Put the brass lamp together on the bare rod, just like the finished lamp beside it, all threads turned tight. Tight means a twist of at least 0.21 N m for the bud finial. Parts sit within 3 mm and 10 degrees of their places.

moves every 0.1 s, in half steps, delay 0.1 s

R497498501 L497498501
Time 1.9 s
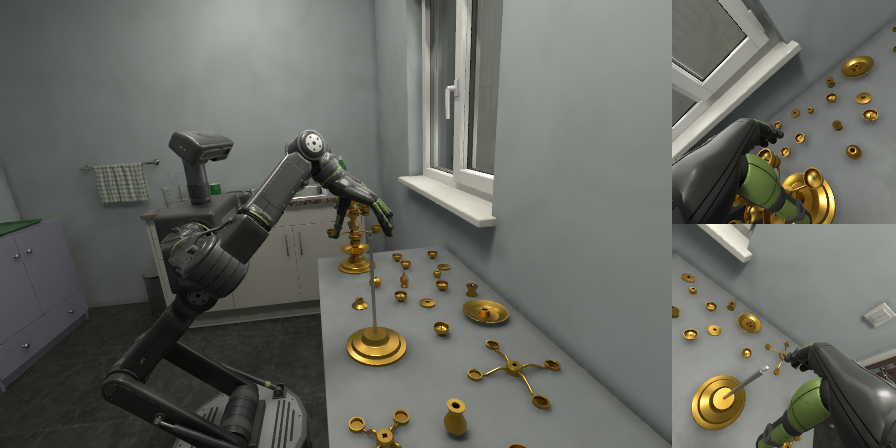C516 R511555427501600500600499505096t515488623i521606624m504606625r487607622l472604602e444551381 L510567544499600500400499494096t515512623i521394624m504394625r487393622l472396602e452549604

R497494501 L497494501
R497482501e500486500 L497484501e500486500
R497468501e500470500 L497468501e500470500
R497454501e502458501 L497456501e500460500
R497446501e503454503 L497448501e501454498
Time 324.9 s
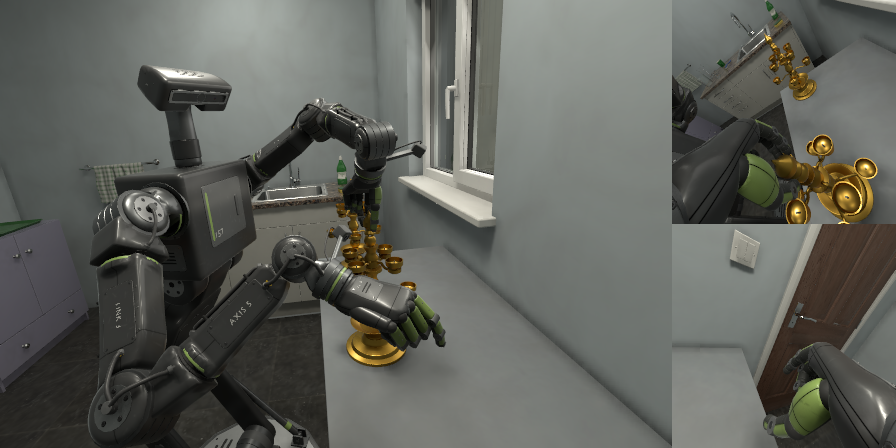C516 R526576356547588506575464444041t515508624i515585625m506543574r490540566l478539560e425584339 L517553436500600501525501403034t515478624i523429625m506429625r490460566l478461559e489492476

hold
L499498502
hold
L497498503t500496500i500504500m500505500
L497498503499504497500
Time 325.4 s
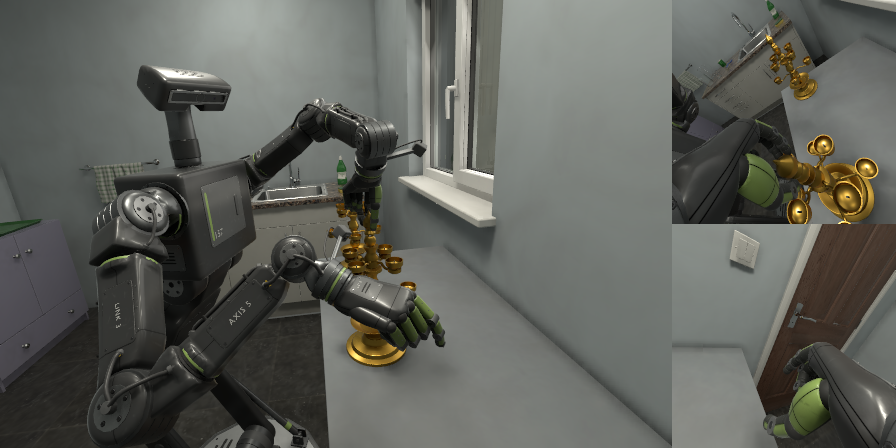C516 R526576356547588506575464444041t515508624i515585625m506543574r490540566l478539560e425584339 L517553436499600501525501403034t515478624i523429625m506429625r490460566l478461559e489492476

L499498504498514499500i500504500m500505500e507506511
L499498504498528499500t500497500i500499500m501500500e511510516
L499500504500550500500t500497500m500499500e512508523
L497498501498578499500t500492498i500505499m500505498l501499500e492474525
L497498503500596500500t501480494i499512497m499512496r500500497l501499498e472444529
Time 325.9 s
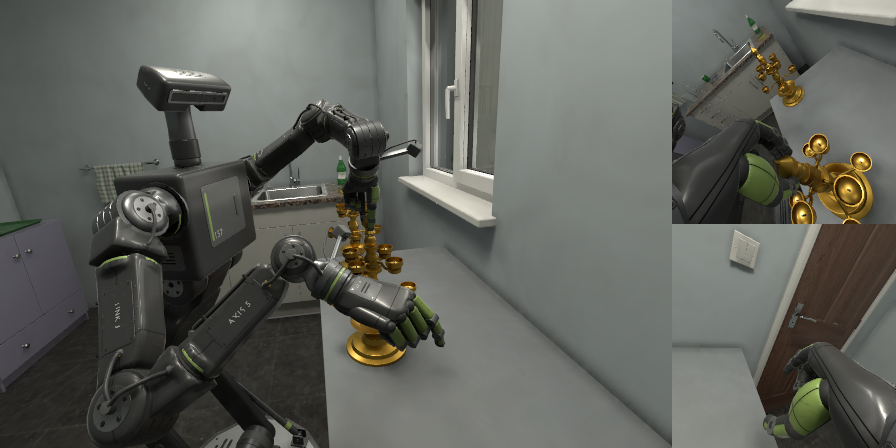C516 R526576356547588506575464444041t515508624i515585625m506543574r490540566l478539560e425584339 L517553436500600500503500400027t516474624i523431625m506432626r490460566l478461559e491493479

L496496505501604498500t503470488i498517495m499518492
L496496505500606500500t502472489i498515496m500517493r500500497l501500497
L498496506500606500500r500500497
L499494504500606500500t500475491i498514496m500515494l500500498
L499494504500604500500t500477492i498512496m499513495r500500497l500500498
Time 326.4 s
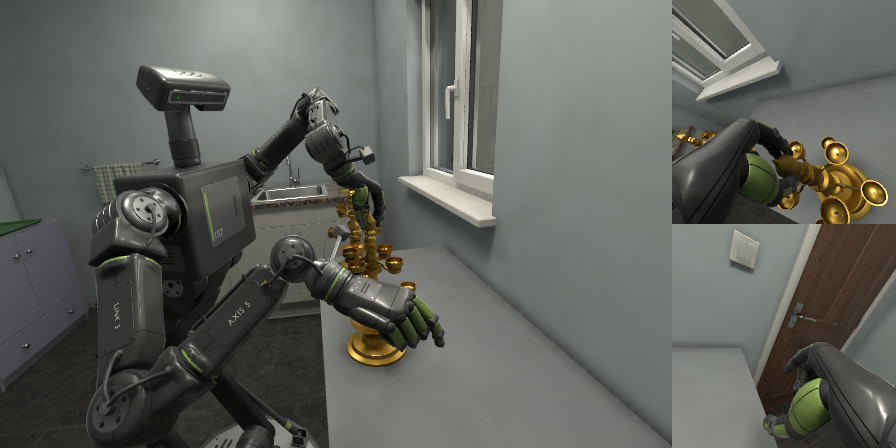C516 R526576356547588506575464444041t515508624i515585625m506543574r490540566l478539560e425584339 L517553436500600500420500439022t517471624i524434625m506434625r490460562l479461556e488483494

L499496504498604499500t499480493i498510497m499511496l500500498e509518602
L497496503498606499500t499484495i499508498m500509497r500499497l500499498
L499494504500604500500t499485496i499507498l500499498
L499496504500600500500t499487496r500499498l500499498e507550588
L499496504498596499500i499507498r500499498
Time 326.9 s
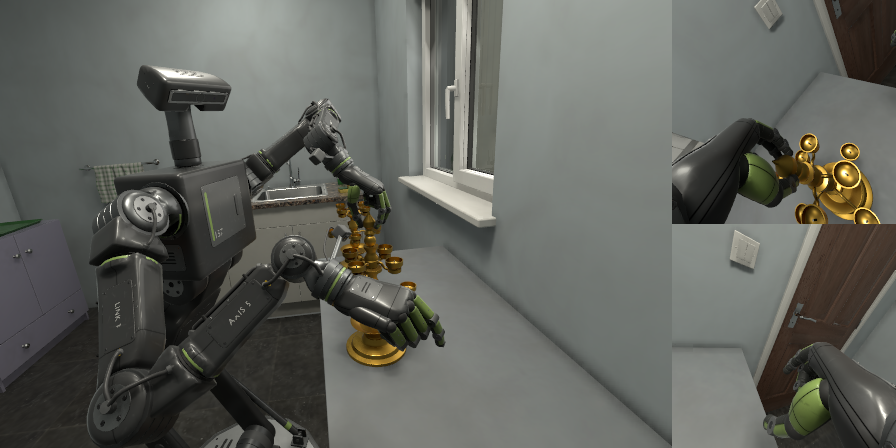C516 R526576356547588506575464444041t515508624i515585625m506543574r490540566l478539560e425583339 L517553437500600501405499532023t516472624i524434625m506433626r490459558l478460553e491490520

L499494504497590501500t499487497m500509497l500499499
L499494504497586501500t499486496m500510496r500499499
L499494502497562501500t499484496i499508498r499498499
L499494502497528501500
Lt499487496i499506498m500509496
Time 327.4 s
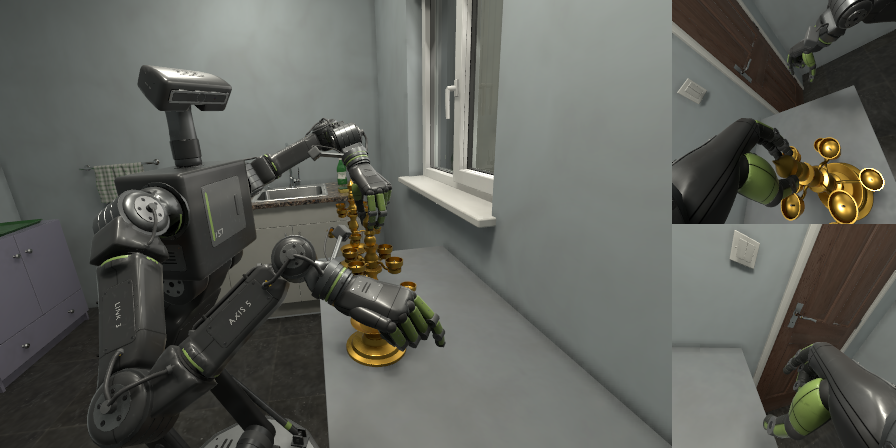C516 R526576356547588506575464444041t515508624i515585625m506543574r490540566l478539560e425583339 L517553437500600500456500590024t516472624i524434625m506433626r490458556l478458551e493504534

L499496502500500500500t499490497i499505499m500507497
hold
L497496501500492500500t499495499i499502500m500504499e497488497
L497498503500482500500t500499500i500499500m500499500
L497498503500460500500t500502500i500498500m500498500
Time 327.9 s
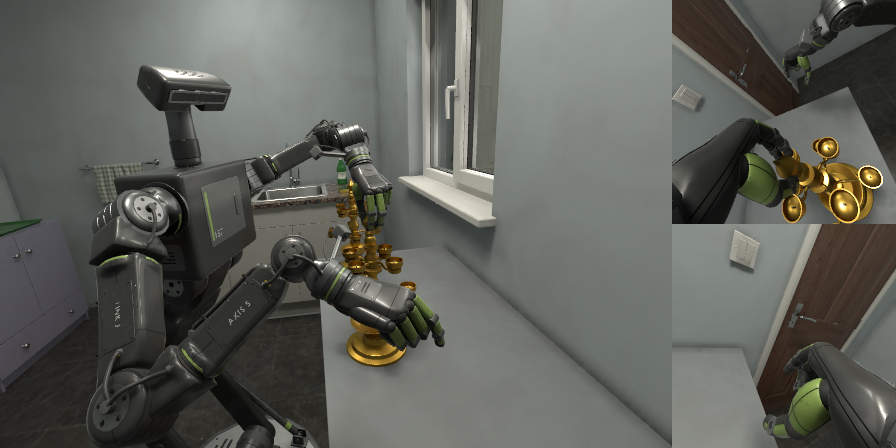C516 R526576356547588506575464444041t515508624i515585625m506543574r490540566l478539560e425583339 L517553437500600500457500590025t516473624i524434625m506433626r489457556l478458551e493503534

L497498501500434500500t501504500i500496500m500496500
L497498501500418500500
L497498501500406500500r500501501l500500501e492442434
L498498499499396502500t499501500r500502504l501502503
L498498499500392500500m500500499r500501503l501502505e491448398
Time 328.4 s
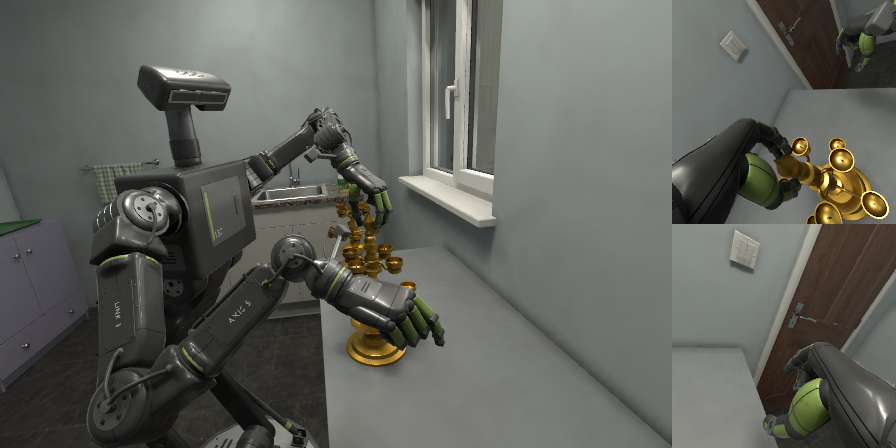C516 R526576356547588506575464444041t515508624i515585625m506543574r490540566l478539560e425583339 L517553437500600500413500549033t516477624i524429626m507429626r490457556l478458551e491492525

L498498499500392500500r500501506l500501503
L498496499500392500500l500500502e489472391
L497498501502392501500r500500504l500500502
L497500501502392501500r500500502
L497500501499392502500r500500502l501500502e495512412
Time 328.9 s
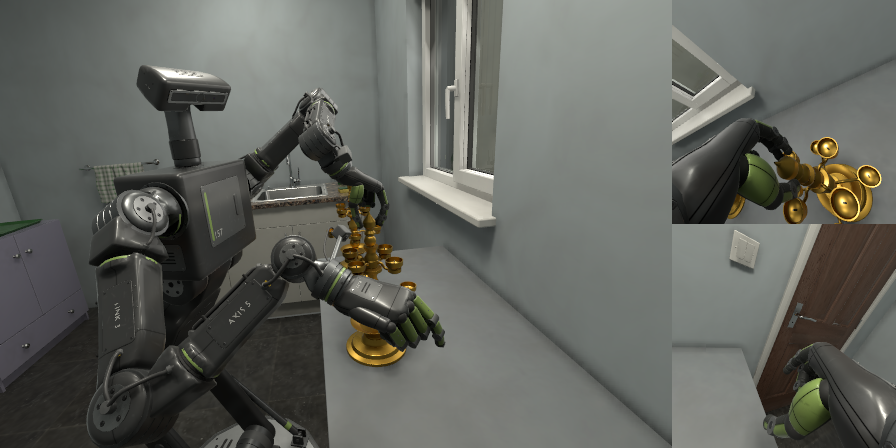C516 R526576356547588506575464444041t515508624i515585625m506543574r490540566l478539560e425583339 L517552436501600500412500453034t515477624i524429626m506429625r490459563l478460556e488483498

L497498501499392502500
L497498501500394500500r500500501l501500502e513542441
L499500504500394500500r500501501e525556456
L501500504500404500500e512538464
L499498504500442500500
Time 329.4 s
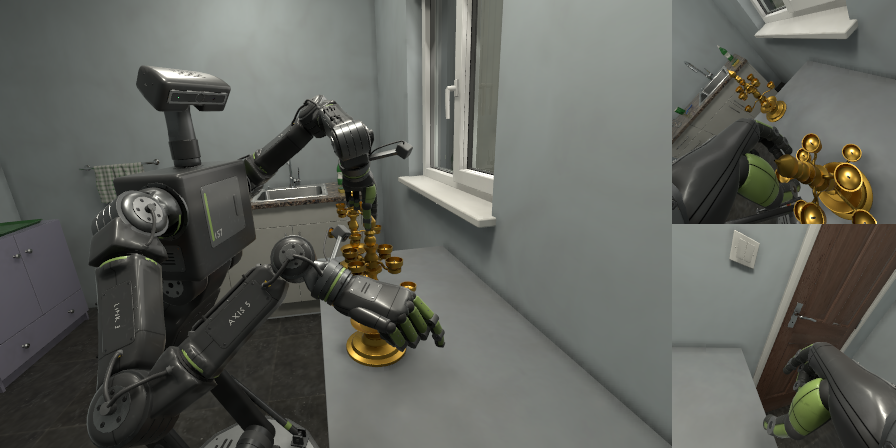C516 R526576356547588506575464444041t515508624i515585625m506543574r490540566l478539560e425584339 L517553436500600500493500400034t515477624i524429626m506429625r490459566l479460559e490491480

hold
hold
hold
L499500502498504499500t500495500i499506500m500505500
L501500503500510500500
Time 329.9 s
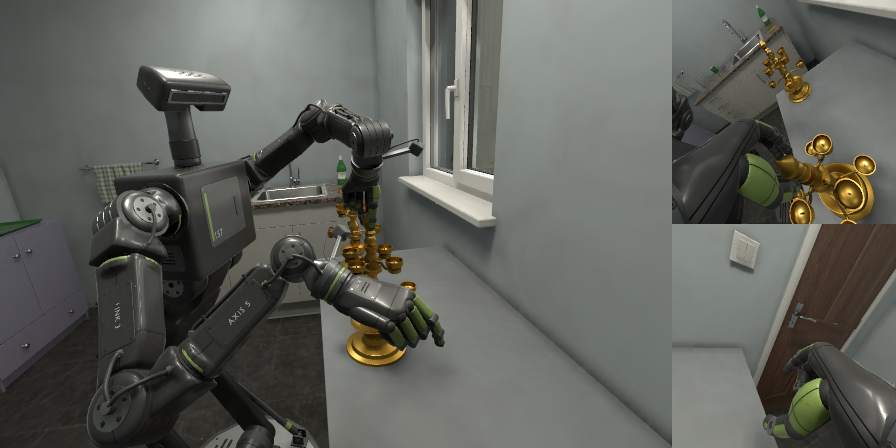C516 R526576356547588506575464444041t515508624i515585625m506543574r490540566l478539560e425584339 L516552436500600500518500402034t515477624i524429626m506429625r490460566l479460559e490493478

L499500504500524500500t500495500i500505500m500505500e506504508
L497498503498542499500t500496499i500504499m500502499
L497498503498568499500t501484495i499509497m500506497r500499498l500500498e494478523
L497498503501588498500t502475491i498514495m499511495r500500497
L497498503501598498500t501483495i498510497m500507498r500500497l501500497
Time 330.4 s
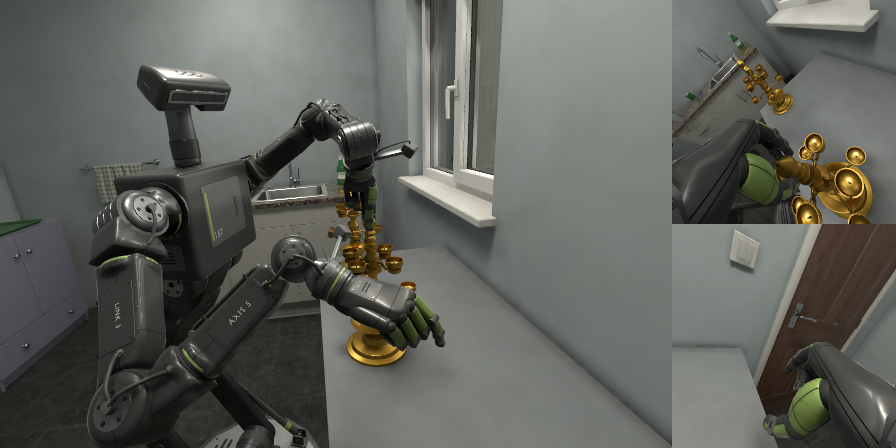C516 R526576356547588506575464444041t515508624i515585625m506543574r490540566l478539560e425584339 L517553436500600499486499401024t515473624i524433626m506433625r490460565l479460559e491490482

L499496504500600500500t501482495m500507498r500500497e499478561
L499496504500600500500t501480493i498512496m500509497r500500497l501499498
L499498504500600500500t502478492i498513496r500500497l500500498
L499498504500600500500t501479493r500500497l500500498e505504588
L499496504500600500500i499512497m500508497r500499497l500500498
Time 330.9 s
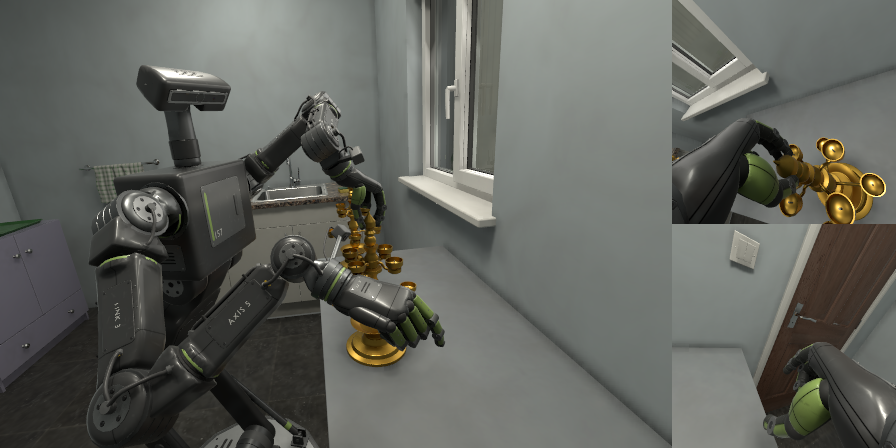C516 R526576356547588506575464444041t515508624i515585625m506543574r490540566l478539560e425584339 L517553437500600500412500452023t516472624i523434625m506434624r490460561l479460555e491486499

L497496503498600499500r500499497l500499498e506524597
L497498503498600499500t501480494l500499498
L497498503500600500500t500487497i499508498m500505499r500499498l500499498
L497496503500600500500t500489497i498507498m500504499e502552578
L497496501500594500500t500488497r500499499l500499499
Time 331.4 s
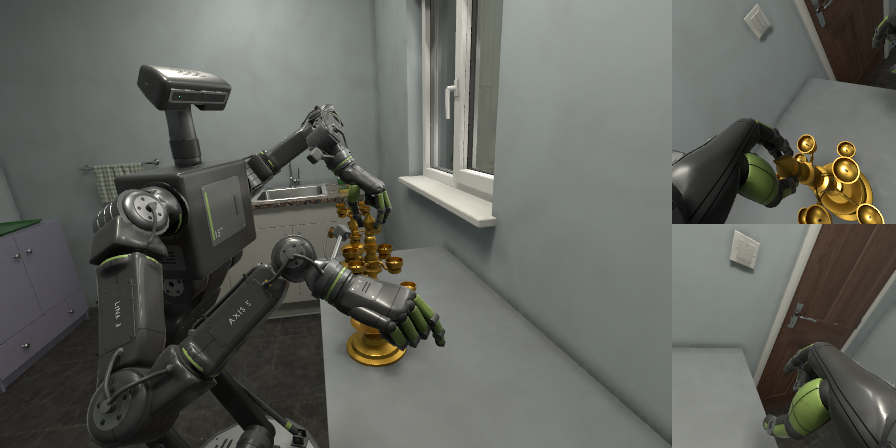C516 R526576356547588506575464444041t515508624i515585625m506543574r490540566l478539560e425583339 L517553437500600500409500542023t515472624i524434626m506434625r490459557l478459552e492494524

L497498501500588500500t501487496i498509497m500506497r500498499
L499498502498562499500
L499496502498528499500t501490497i499507498m500504498
Lt500487497i499508498m500505499
Lt500484495i499510497m500506498
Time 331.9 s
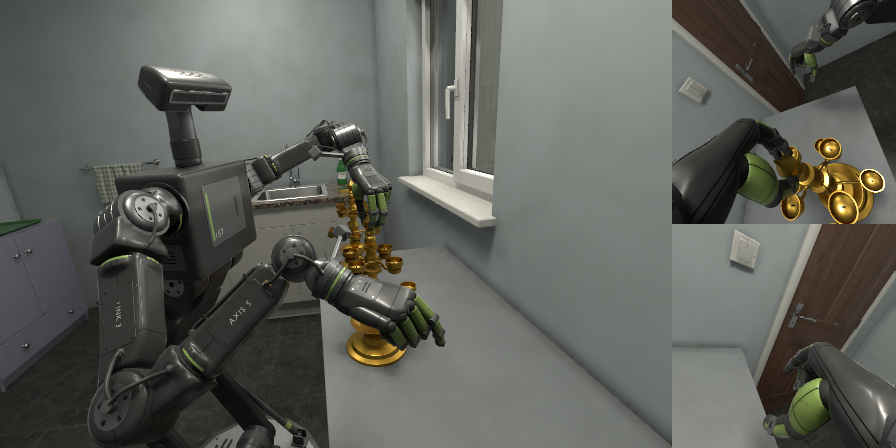C516 R526576356547588506575464444041t515508624i515585625m506543574r490540566l478539560e425584339 L517553437500600500453500588024t516472624i523433625m506434624r490457555l478458551e493504534

Lt500483495
Li499511497m500507497
Lm500507498
hold
L496494501
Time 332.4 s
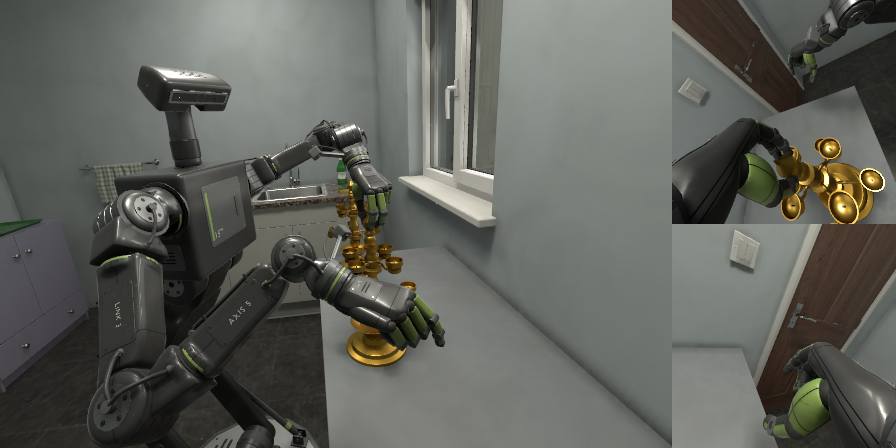C516 R526576356547588506575464444041t515508624i515585625m506543574r490540566l478539560e425584339 L517553437500600500452500588023t515472624i524434625m506434625r490457555l478458551e493504534

hold
Lt500485496i498509498
hold
L497496501500496500500t500490498i499506499m500504499
L497498501500486500500t500498500i500502500m500501500
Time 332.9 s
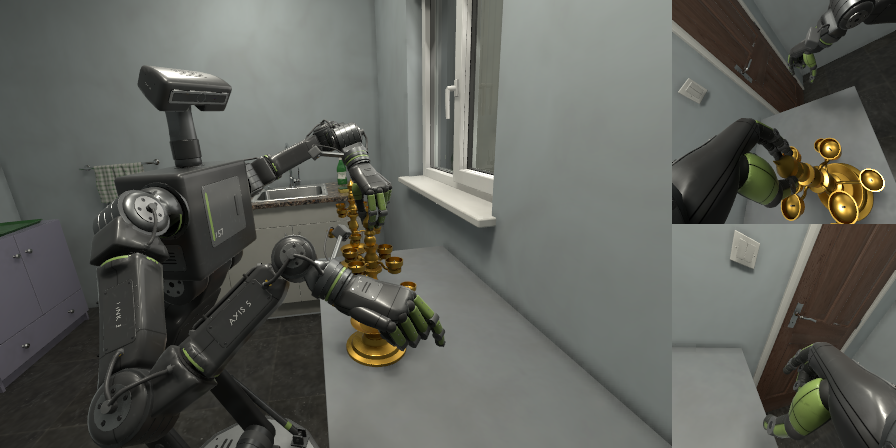C516 R526576356547588506575464444041t515508624i515585625m506543574r490540566l478539560e425584339 L517553437500600500452500588024t515472624i524434626m506434625r490457555l478458551e493504534

L497498503500470500500t500501500i500499500m500499500
L497500503500444500500t501503500i500496500m500496500e493462477
L497500501502424501500
L497498501500410500500
L498498499500400500500r500501502l500501501e495446418
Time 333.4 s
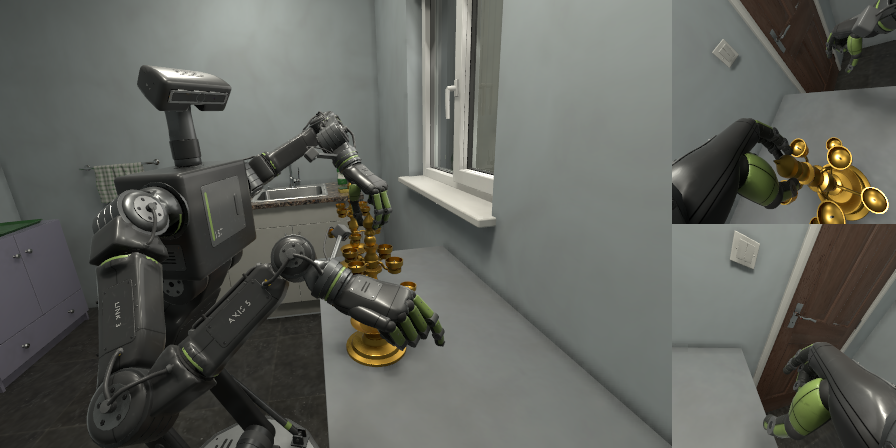C516 R526576356547588506575464444041t515508624i515585625m506543574r490540566l478539560e425583339 L517553437500600500413500549031t515476624i524430626m506430625r490457555l478458551e492495526

L498496499500396500500t500501500i500499500r500502504l500501503
L498496499500394500500r500502507l500502503e492458396
L497498501500394500500t500501500m500499500r500500505l501502506
L497498501500394500500t500501500r500500503l501501503
L497500501499396502500r500500502l500500503e494496403
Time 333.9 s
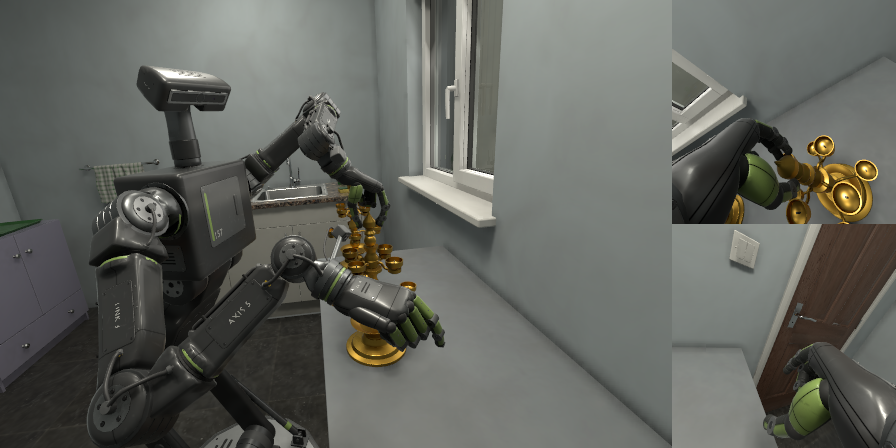C516 R526576356547588506575464444041t515508624i515585625m506543574r490540566l478539560e425584339 L517553437501600499407500464033t515477624i524429626m506429625r490459562l478461556e490486505

L497500501499396502500l500500502
L499498504502396501500r499500502
L499500504502396501500e496520429
L499498502500396500500l501500501e509538446
L499496502498400499500r500501501e511538459
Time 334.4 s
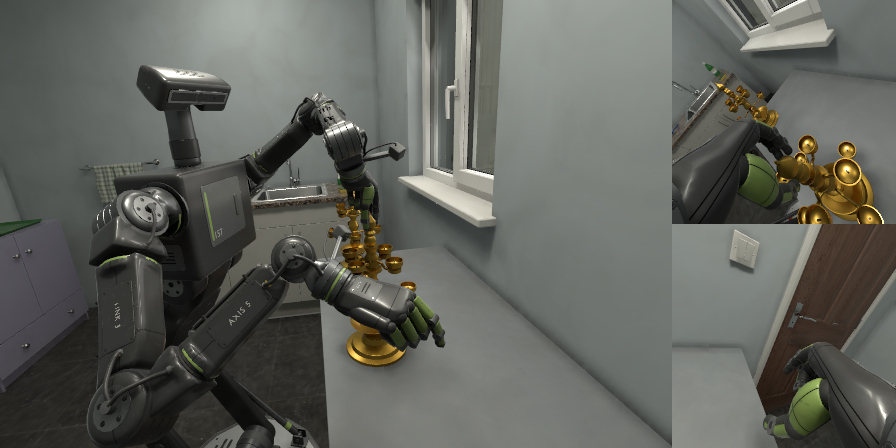C516 R526576356547588506575464444041t515508624i515585625m506543574r490540566l478539560e425583339 L517553436500600500478500403034t515477624i524429626m506428625r490459565l478461559e489488483

L499500504500432500500
L499498504500472500500
hold
hold
hold
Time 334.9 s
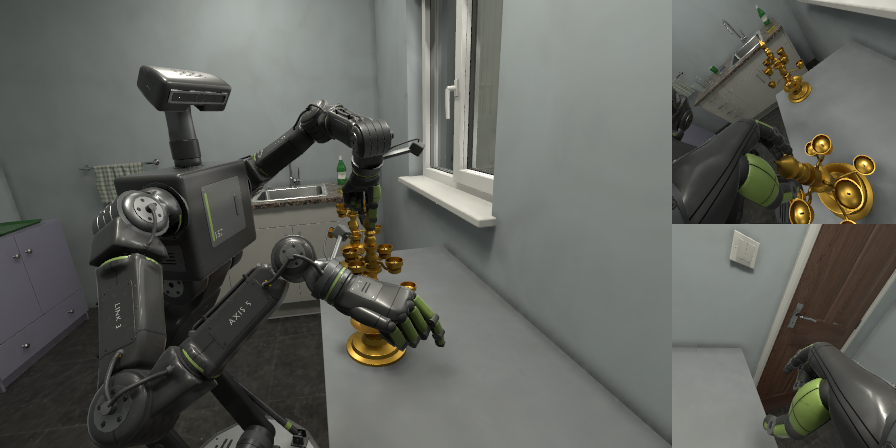C516 R526576356547588506575464444041t515508624i515585625m506543574r490540566l478539560e425584339 L517552436500600500518500402034t515477624i524429626m506428625r490460566l479461559e491493478

hold
L499500502
L499502504
hold
hold
L499498504
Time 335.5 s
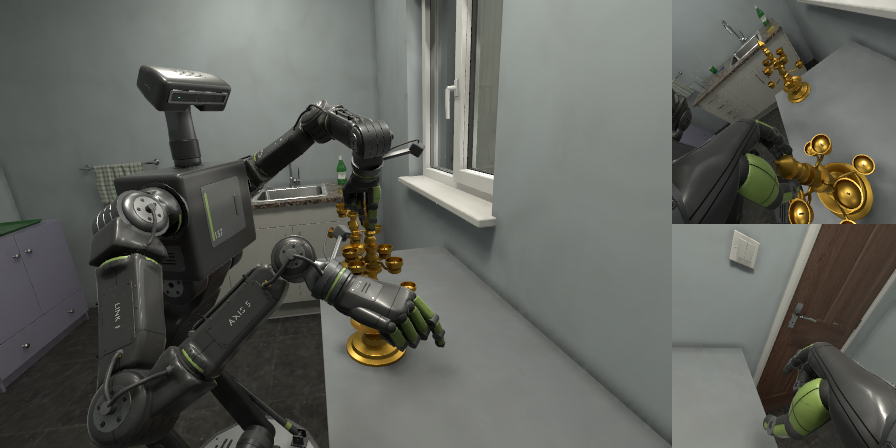C516 R526576356547588506575464444041t515508624i515585625m506543574r490540566l478539560e425584339 L517553436500600500518500402034t515477624i524429626m506428625r490460566l479461559e491493478

hold
Lt500495500i500507499m500505500
L497498503500504500500
L497498503500512500500m500505500
L497498503500528500500t500497499i499501499m500501499e506502508
L497498501498550499500t501484496i498507498m500506497r500500498l500500499e499490515
L497498501498574499500t502474491i498513496m500511495r500500497l500500497e483464520
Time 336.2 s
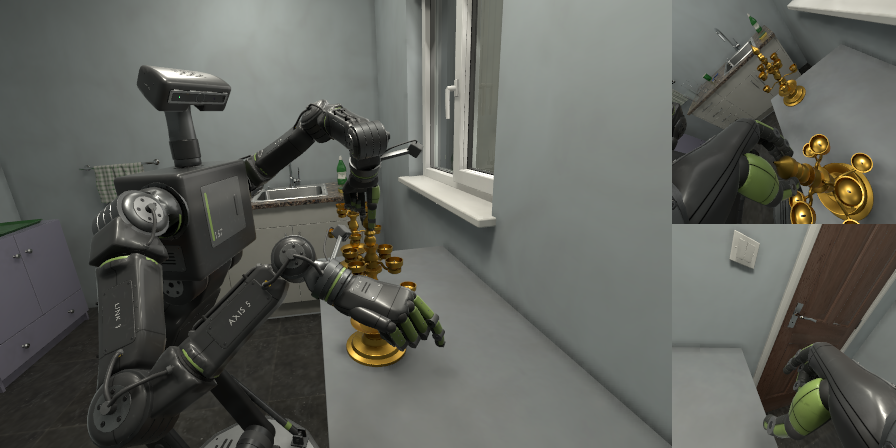C516 R526576356547588506575464444041t515508624i515585625m506543574r490540566l478539560e425583339 L517553436500600500507500400026t515474624i524433625m506433625r490460566l479461559e491493479

L497498503500592500500t502471489i498516495m499513495
L496498505501600498500m499514495r500500497l501499497e490468549
L498496506500600500500t502474490m500513495r500500497
L498496506500600500500t501476491i498514496m500512496l501499498
L498496506500600500500t500478492i498513496m500511496r500499497l500500498
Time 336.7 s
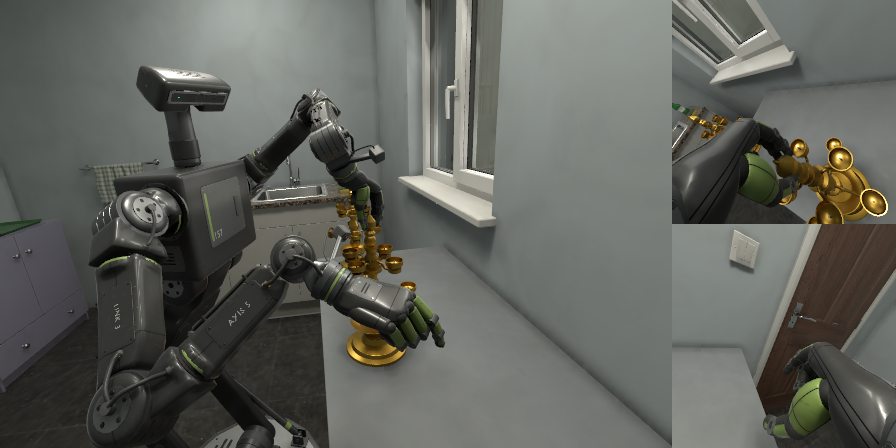C516 R526576356547588506575464444041t515508624i515585625m506543574r490540566l478539560e425584339 L517553436500600500432500427023t516471624i524434625m506434625r490460561l479460555e488484491

L499496504498600499500t500480494i498512497m500509497l500500498
L499496504498598499500t500481494i498511497m500508497r500499497l500500498
L498496506500598500500t500483495i499510497l500499498
L499498504500600500500t499484496i499509498m500507498r500499498e507540595
L499498504500600500500t499485496r500499499l500499499
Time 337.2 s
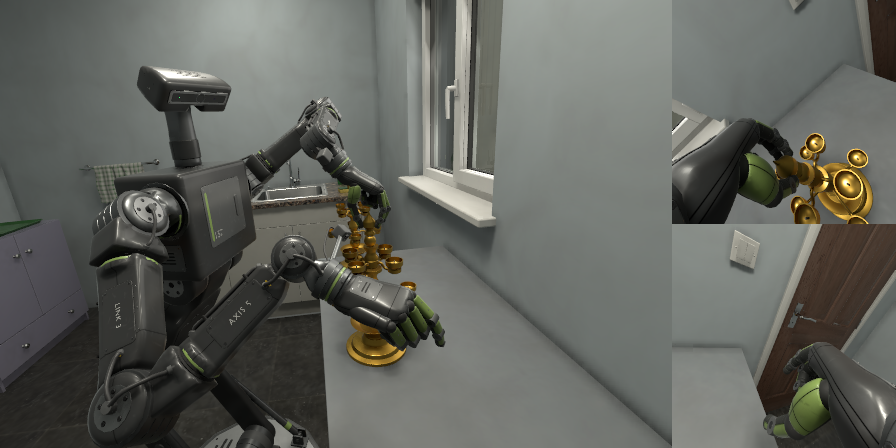C516 R526576356547588506575464444041t515508624i515585625m506543574r490540566l478539560e425584339 L517553437500600500401500511023t516472624i524434625m506434625r490459557l478459552e491489515

L498496506497598501500r500499499
L499498504497594501500t500486496m500507497r500499499
L499498504498582499500t500488497i498508498e507548538
L499496504498550499500t500489497m500506498
L499496504499518502500
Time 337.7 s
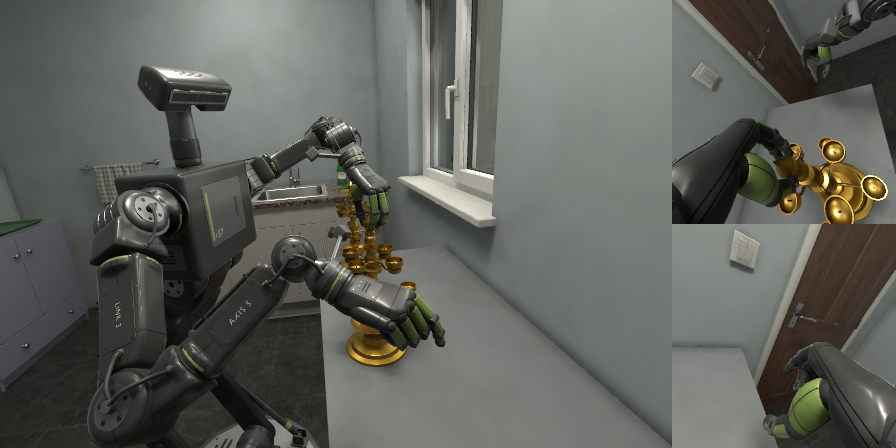C516 R526576356547588506575464444041t515508624i515585625m506543574r490540566l478539560e425584339 L517553437500600500445500584024t515472624i524434626m507433625r490457556l478458551e493502533

hold
hold
L499498504500488500500t499491497i499506498m500505498
L499500504500472500500t500497499i500502499m500502499
L499500504500448500500t500501500i500499500m500499500
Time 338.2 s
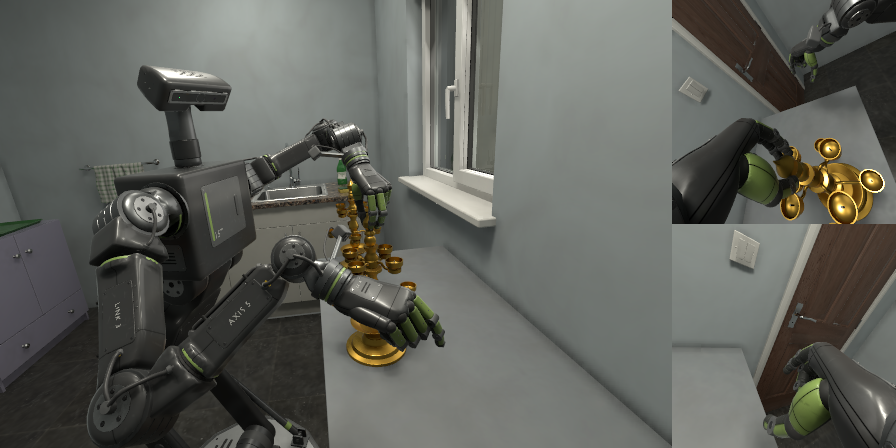C516 R526576356547588506575464444041t515508624i515585625m506543574r490540566l478539560e425584339 L517553437500600500447500585024t515473624i524433625m507433625r490457556l478458551e492502533

L499500504499426502500t501503500i500497500m500497500
L497500501499410502500t501504500i499496500m500496500e494446441
L498498499500402500500
L498496499500398500500t500502500m500499500
L498496499500394500500i500499500r500500503l501502502e494458397
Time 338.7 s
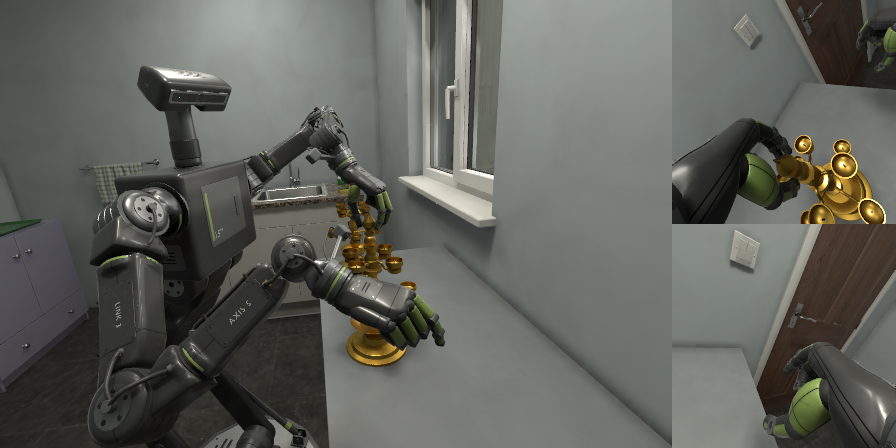C516 R526576356547588506575464444041t515508624i515585625m506543574r490540566l478539560e425584339 L517554437500600499406500535033t516476624i523429625m507428625r490457556l478458551e491492522

L498496499502394501500r500501504l501503503
L498498499502396501500r500502507l500501504
L497498501500396500500r500501504l500501503e494494403
L497500503500396500500i500501500r500500504
L497498503500396500500r500500502l500500502
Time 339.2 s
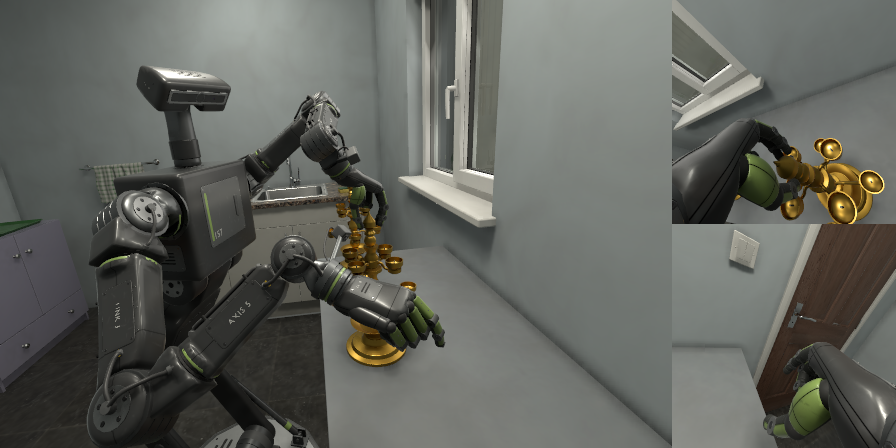C516 R526576356547588506575464444041t515508624i515585625m506543574r490540566l478539560e425584339 L517553436500600500419500442034t515477624i523428626m507428625r490459562l478461555e490485496

L499500502499396502500r500500502e494516429
L500498500499396502500r500500502l501500502e506534443
L499496502500398500500l501500502
L499500504500424500500r500501501e507528471
L499500504500466500500l500500501
